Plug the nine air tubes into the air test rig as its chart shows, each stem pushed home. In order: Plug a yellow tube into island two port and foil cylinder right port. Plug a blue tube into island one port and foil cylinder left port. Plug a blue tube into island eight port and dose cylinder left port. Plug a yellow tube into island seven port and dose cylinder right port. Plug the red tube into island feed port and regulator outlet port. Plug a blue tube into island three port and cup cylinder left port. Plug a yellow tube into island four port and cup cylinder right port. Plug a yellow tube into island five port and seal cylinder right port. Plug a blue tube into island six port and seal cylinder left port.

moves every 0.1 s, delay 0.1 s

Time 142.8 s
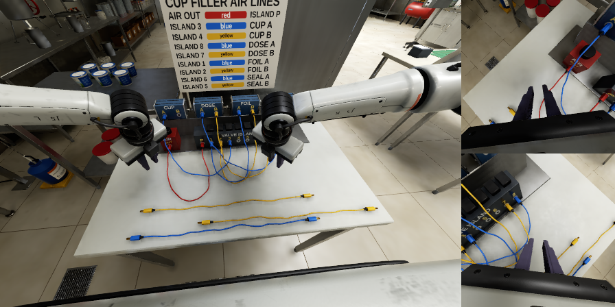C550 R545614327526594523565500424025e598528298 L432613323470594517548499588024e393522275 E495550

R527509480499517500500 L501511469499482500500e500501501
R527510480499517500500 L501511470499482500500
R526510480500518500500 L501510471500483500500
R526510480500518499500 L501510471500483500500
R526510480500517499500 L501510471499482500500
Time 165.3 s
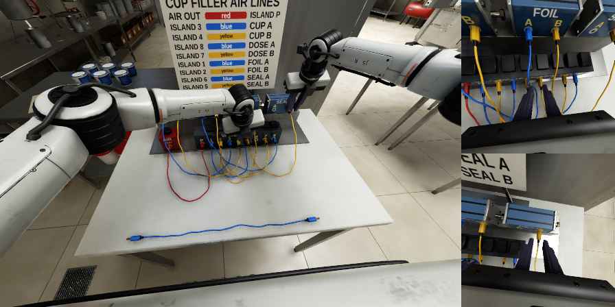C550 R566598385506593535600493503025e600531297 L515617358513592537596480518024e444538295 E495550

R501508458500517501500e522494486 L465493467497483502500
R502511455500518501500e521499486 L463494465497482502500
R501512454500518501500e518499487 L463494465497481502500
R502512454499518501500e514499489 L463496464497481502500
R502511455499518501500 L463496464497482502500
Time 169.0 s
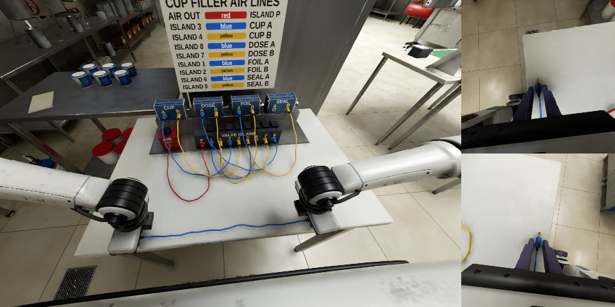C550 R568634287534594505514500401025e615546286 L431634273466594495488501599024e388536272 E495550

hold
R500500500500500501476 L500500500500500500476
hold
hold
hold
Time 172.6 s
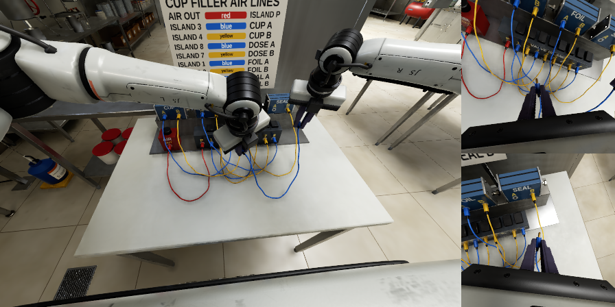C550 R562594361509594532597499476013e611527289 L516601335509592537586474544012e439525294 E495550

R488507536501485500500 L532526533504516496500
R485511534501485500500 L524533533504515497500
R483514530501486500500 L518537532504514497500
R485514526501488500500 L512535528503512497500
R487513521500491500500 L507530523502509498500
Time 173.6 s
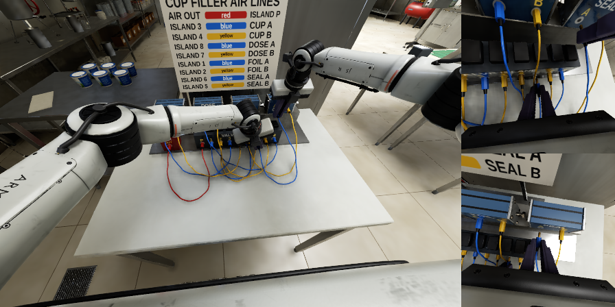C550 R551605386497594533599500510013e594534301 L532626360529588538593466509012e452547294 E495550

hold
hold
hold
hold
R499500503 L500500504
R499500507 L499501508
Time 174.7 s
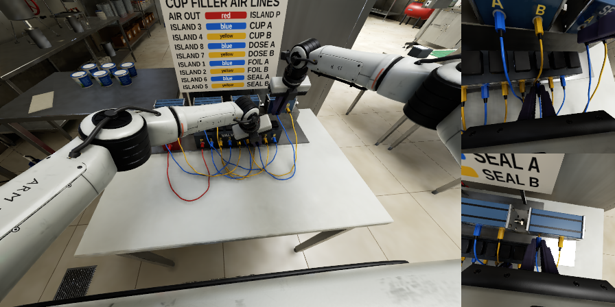C550 R551604392497595532599500510013e587535304 L531626366528589536594466510012e457550294 E495550

R499500513 L499500514
R499500513 L499500513
R499500510 L499500509
R500500504503500501500 L500500504
R500500499 L500500499
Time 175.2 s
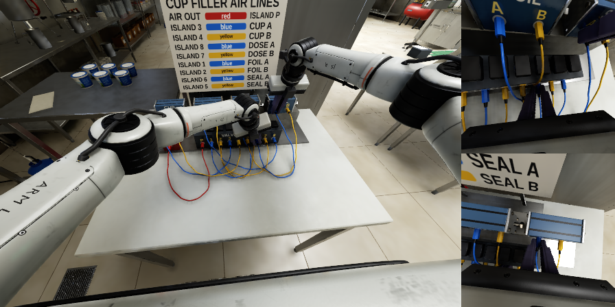C549 R551605394497595532600500510013e585536304 L531626368528589536594466510012e458550293 E495550

L500500498
R500499499
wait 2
R500499499500500500514 L500500498500500500514
R500499499500500500512 L500500498500500500512
hold
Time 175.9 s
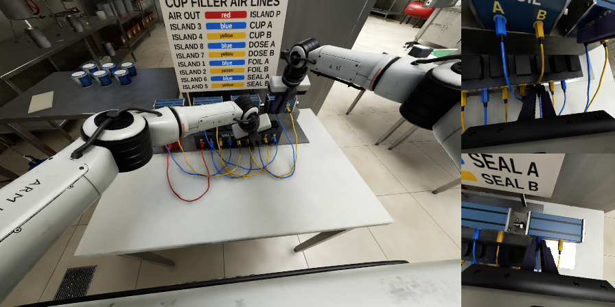C550 R551605393497594534600500510013e587535303 L531626367529588538593466509012e456550293 E495550

hold
hold
hold
R500497499 L497493497
R500490496 L493479492
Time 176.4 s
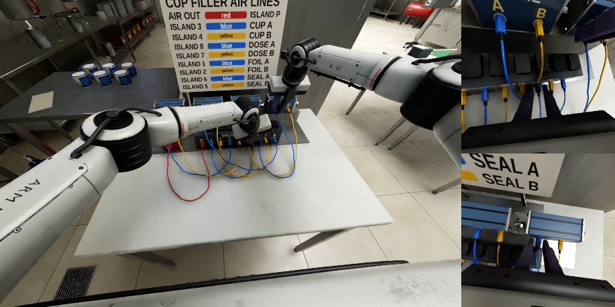C550 R551604393497594534600500510025e587535303 L531626366529588537593466509024e455549294 E495550

R501484491500500500536 L487468486500500500536
R502482486 L482462481
R504483478 L474465478499500502500
R507487467 L465473476498500506500
R509490459 L458479475498500507500
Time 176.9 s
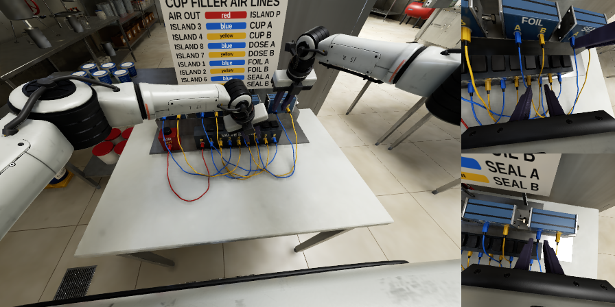C550 R552596384497594534600500510048e599530298 L521608357527589538594468510054e436534295 E495550

R510492455 L456483475498500507500
R510494455 L454485475498500508500
R509494457e529495476 L454485475498500508500
R509493459e524493477 L455484475498500508500
R509493461 L454484475498500508500e470480484
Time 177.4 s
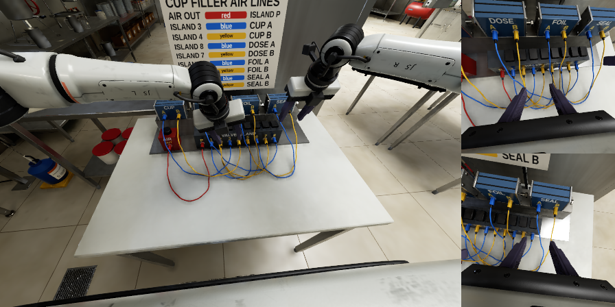C550 R558591360497594535600500510061e616527284 L496599343514592536598481510060e416523289 E495550

R509494464 L454484475498500508500e468481481
R509494466 L455484475499500507500e470484480
R508494469 L456485476499500507500e472486479
R507494472 L459486478498500507500
R506495477 L467489482498500506500
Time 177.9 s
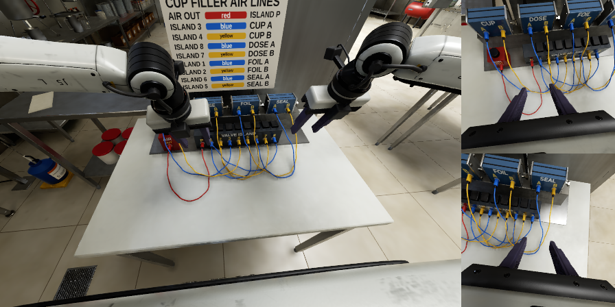C550 R562588341497594534600500510061e626527273 L471590329502593536599494510060e400514277 E495550

R505496484 L476492487498500505500
R502498491 L486495492
R501500496 L494498497
R500501499500500500500 L498500500500500501500
hold
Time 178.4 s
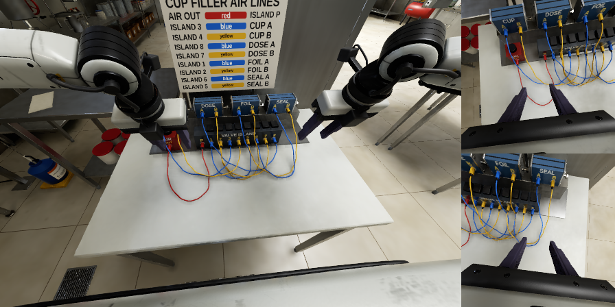C550 R564586335497594534600500510061e629527269 L462586324497594534600499510060e395513273 E495550

hold
R500500500
hold
hold
hold
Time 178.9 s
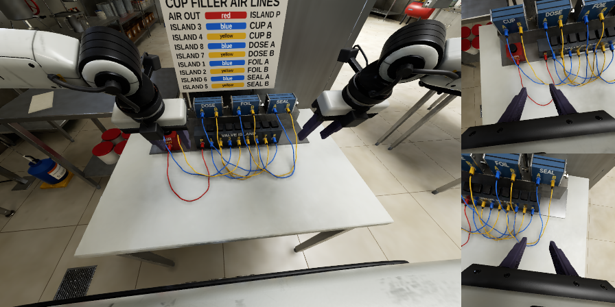C550 R564586335497594534600500510061e629527270 L462586324497594534600500510060e395513273 E495550

hold
hold
hold
hold
hold
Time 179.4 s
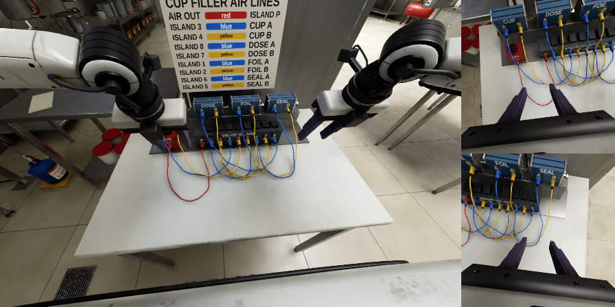C550 R564586335497594534600500510061e629527270 L462586324497594534600500510060e395513273 E495550

done
